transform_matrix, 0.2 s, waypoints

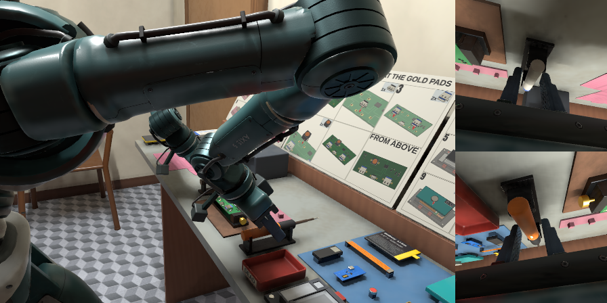R 427 -123 34, 60 0 -80, -1 100 0, 33. L 423 147 33, 61 0 -79, 0 100 1, 30. Base. Camera 94 -622 388, 40 86 -32, 91 -42 2
right matrix: -0.798 -0.012 0.603 0.427 -0.011 1.000 0.005 -0.123 -0.603 -0.003 -0.798 0.034; gripper: 0.033
left matrix: -0.789 0.003 0.615 0.423 0.006 1.000 0.002 0.147 -0.615 0.005 -0.789 0.033; gripper: 0.030
base: 0.000 0.000 0.000

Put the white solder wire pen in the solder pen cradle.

right matrix: -0.797 -0.011 0.604 0.427 -0.011 1.000 0.004 -0.123 -0.604 -0.003 -0.797 0.039
left matrix: -0.789 0.003 0.615 0.423 0.006 1.000 0.002 0.147 -0.615 0.005 -0.789 0.038
